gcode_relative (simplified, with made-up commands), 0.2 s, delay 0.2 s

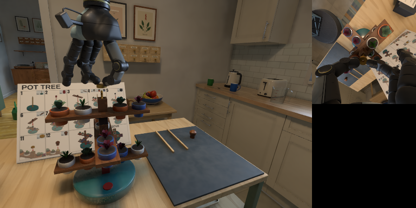R 709 251 319, 0 0 -100, 90 43 0, 16, tips 0 -23 158, 30 100 174, 0 16 160, -30 100 174. Camera 285 389 399, 75 -59 -29, -60 -80 5

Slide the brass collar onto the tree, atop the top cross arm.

G91 G1 X-0.1 Y-0.7 Z-4.0 A0.1 B-0.8 C0.0 S1.3
